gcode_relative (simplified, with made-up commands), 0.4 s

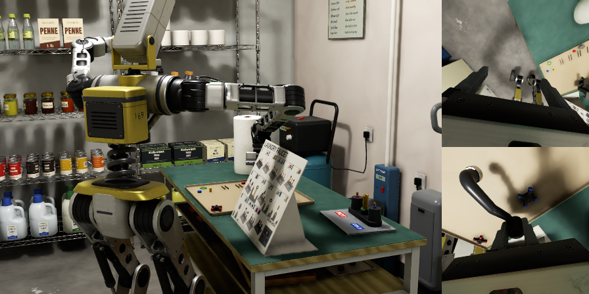R 362 -307 76, -23 -6 -97, 25 -97 0, 28. L 511 264 409, 0 0 -100, 2 -100 0, 110. Base. Camera -1357 -988 581, 88 43 -19, 44 -90 -2

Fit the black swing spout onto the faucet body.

T1 G91 G1 X9.8 Y-77.2 Z44.2 A0.2 B0.2 C20.5 S1.4
